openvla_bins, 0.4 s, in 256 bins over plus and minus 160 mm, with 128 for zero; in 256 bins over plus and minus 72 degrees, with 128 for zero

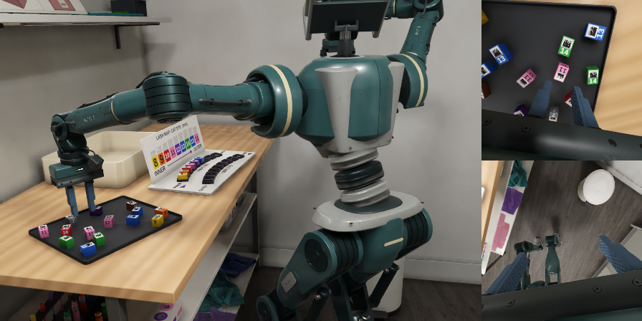R 356 -326 1625, 4 96 29, 89 -17 43, 110. L -386 117 1078, 5 95 31, -76 23 -61, 31. Base. Camera 1314, -4 -96 -29

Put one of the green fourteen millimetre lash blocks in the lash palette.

128 128 128 128 128 128 255 106 151 102 127 103 120 73 128 128 128
